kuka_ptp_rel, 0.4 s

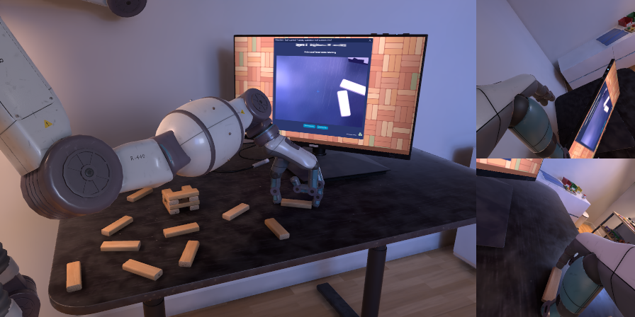R joints 27 17 -26 87 -12 -84 68, 702 -240 21, 0 -1 -100, 71 -70 1, 49, tips 21 10 153, 21 105 155, 9 54 93. L joints 81 13 -38 83 32 -106 36, 814 33 599, 0 0 -100, -100 0 0, 119, tips 21 14 152, 30 -130 154, 6 -130 154. Torso joints 567. Camera 142 -918 424, 47 82 -32, 86 -50 -1

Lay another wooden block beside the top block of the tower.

R: PTP_REL {A1 0.01, A2 0.02, A3 0.02, A4 0.11, A5 0.02, A6 -0.11, A7 -0.05}
R: GRIP(31.7)
R: SET_thumb({thumb_x 0.5, thumb_y 6.9, thumb_z 0.0})
R: SET_index({index_x 0.9, index_y -7.3, index_z 0.0})
R: SET_middle({middle_x 0.0, middle_y -0.1, middle_z -3.8})
